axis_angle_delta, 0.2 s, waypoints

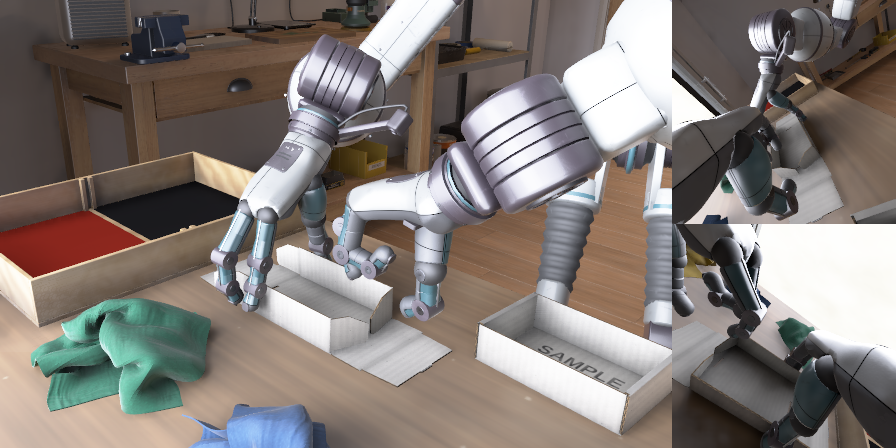R 601 -371 34, 1 -1 -100, 94 -33 1, 110, tips 21 -12 151, 30 117 157, 6 121 155. L 656 -228 71, -7 -20 -98, 33 92 -21, 35, tips 23 -20 140, 23 -97 142, 8 -54 93. Camera 1245 -22 401, -85 -37 -38, -40 92 0

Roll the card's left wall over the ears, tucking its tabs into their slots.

right position: 0.0 0.0 0.0; rotation: -0.05 0.02 1.00 0.3; gripper: 8.7; thumb: 0.1 1.6 0.6; index: 0.0 -0.8 -0.1; middle: 0.0 -1.0 0.0
left position: 0.1 -0.1 -0.1; rotation: -0.81 0.43 0.40 0.5; gripper: 3.5; thumb: 0.0 0.0 0.0; index: -0.1 0.0 0.1; middle: 0.0 0.0 0.1
